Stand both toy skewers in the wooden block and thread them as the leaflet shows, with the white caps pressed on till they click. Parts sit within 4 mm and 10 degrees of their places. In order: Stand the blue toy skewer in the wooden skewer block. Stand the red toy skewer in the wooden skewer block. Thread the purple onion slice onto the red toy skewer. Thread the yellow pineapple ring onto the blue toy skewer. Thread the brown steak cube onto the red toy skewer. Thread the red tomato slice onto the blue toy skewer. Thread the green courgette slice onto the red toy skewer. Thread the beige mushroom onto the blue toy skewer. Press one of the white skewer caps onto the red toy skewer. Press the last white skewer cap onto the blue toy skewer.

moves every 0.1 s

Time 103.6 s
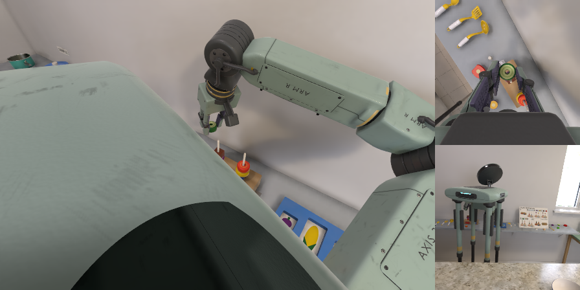C545 R498589357485593534591500541032e581554294

R515504490
hold
hold
hold
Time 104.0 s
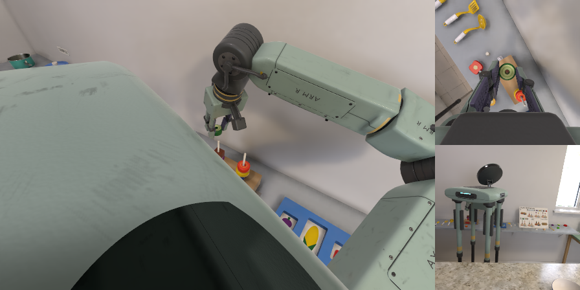C545 R500589356485593533591500541032e584555291

hold
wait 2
R502503497
R503505493
R504506492
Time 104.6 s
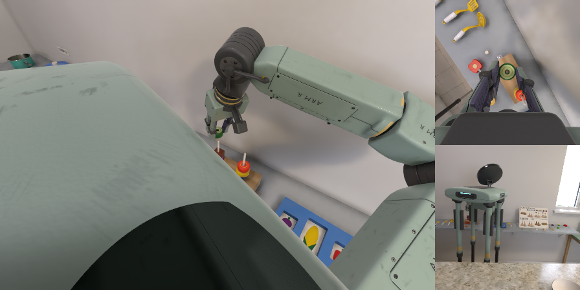C545 R501590354485593533591500540032e585556290

R503505493499500500500
R502506496
R501506498
R500505499
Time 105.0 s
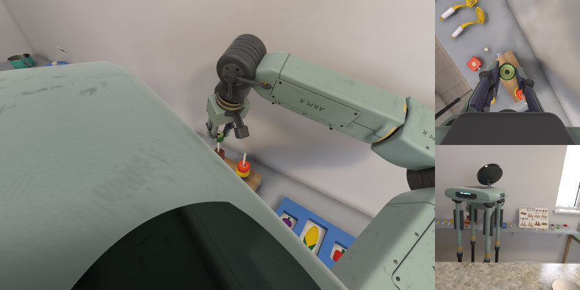C545 R502593353485593532591500541032e587557288

R500505499
R500505500
R500505500
R500505500
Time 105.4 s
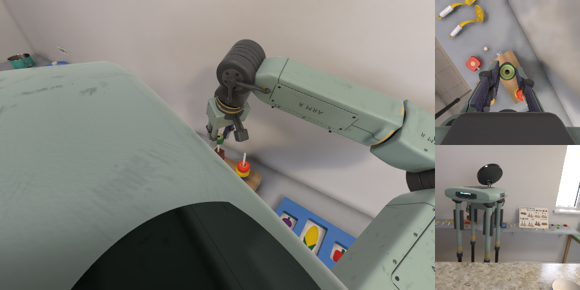C545 R502595352485593532591500541032e587558288

R500504500
hold
R500501500
hold
hold
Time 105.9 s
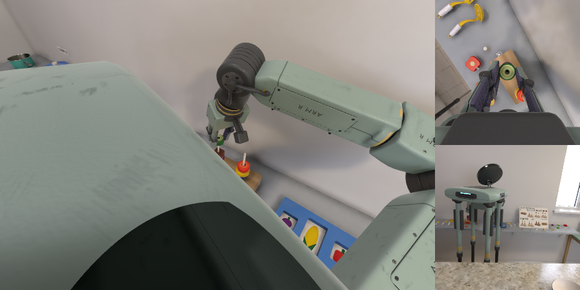C545 R502596352485593532591500541032e587558288

R500508500
R500517500
R500521500
R500519500
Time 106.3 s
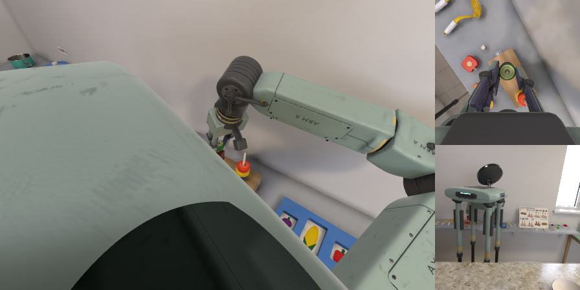C545 R502602352485593532591500540032e588561288

R500514500
R500510500
R500505500
hold
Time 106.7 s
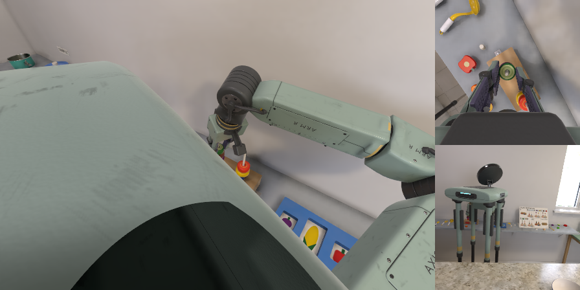C545 R502606353485593533591500540032e588563288

hold
R500501500500500500520
hold
hold
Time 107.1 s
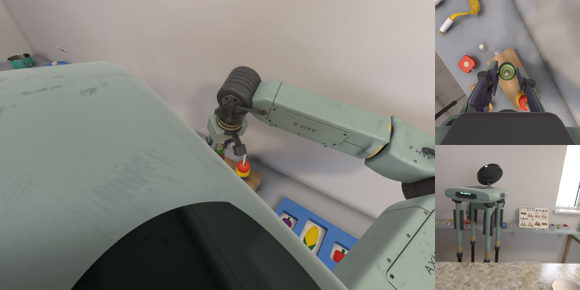C545 R502606352485593533591500540040e588563288

hold
hold
R500499500
hold
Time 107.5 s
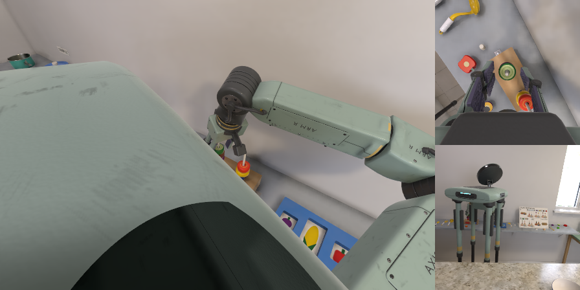C545 R502606353485593533591500540052e588563288

hold
R500498500
R500488500
R500477499
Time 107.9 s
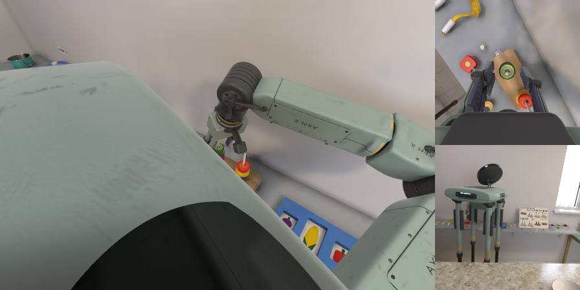C545 R502602352485593533591500540052e588562288

R505473496499500499500
R512475491498502499500
R524480482497504499500
R534484472496506499500
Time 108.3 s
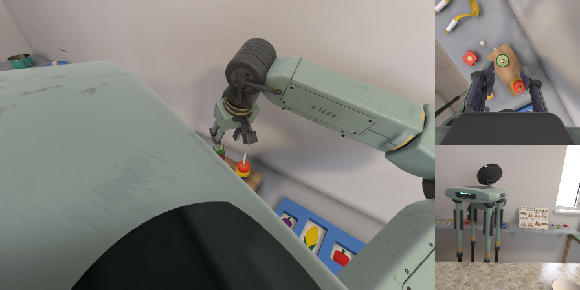C545 R509593347488594530593500537052e590557284

R542489466495507498500
R544494464494508498500
R545498463494509498500
R546501462494510498500
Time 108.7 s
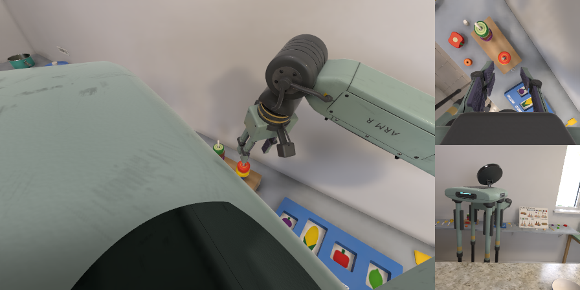C545 R526590332493597525597500526052e598557266

R547503461494511498500
R547503461494511499500
R546504460494512499500
R545505461495513499500e502498438
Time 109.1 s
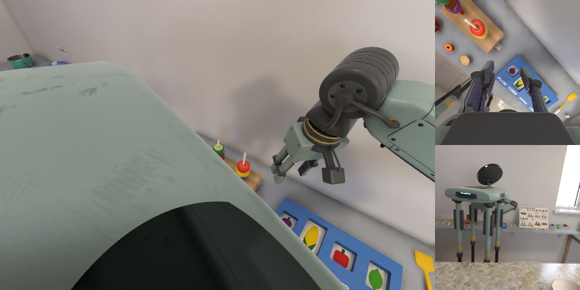C545 R545592316498598519599500510052e603562245

R545506461495514499500e498496434
R545506461496514499500e493500439
R545506460496515499500e488498434
R545506460497516499500e483498438
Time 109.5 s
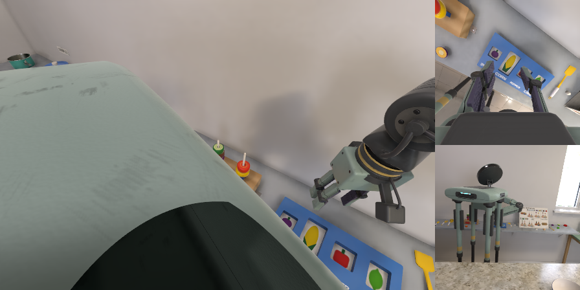C545 R563594300502599514599500490052e600561217

R543506461497516499500e483505444
R543507460497517500500e478503444
R543507460498518500500e471494446
R543506460498519499500e472498452
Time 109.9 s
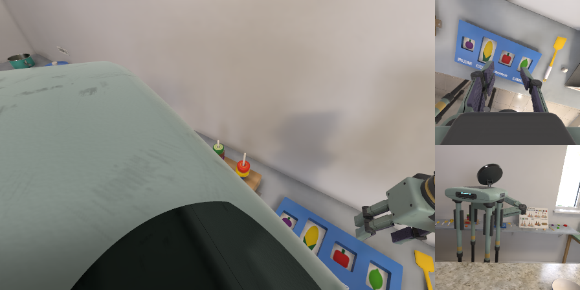C545 R581597284505599511594499466052e591562194

R543506460499519499500e475508460
R542508461499518500500e477512465
R543508460499519500500e472499467
R543508459499520500500e470491470
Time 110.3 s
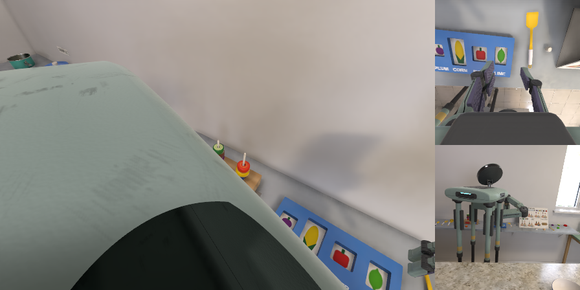C545 R598600268506599508582499442052e580564179

R542507460499520499500e474495475
R543507459499520499500e479501480
R542508460500519499500
R542508459500519499500
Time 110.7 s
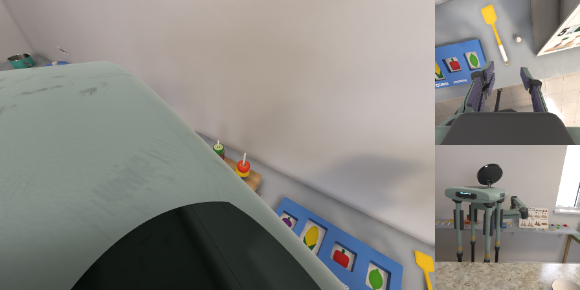C545 R616603251509599506563499422052e571564170

R541508459500519499500
R542508460500519499500
R542508460500519498500
R542508460500519498500
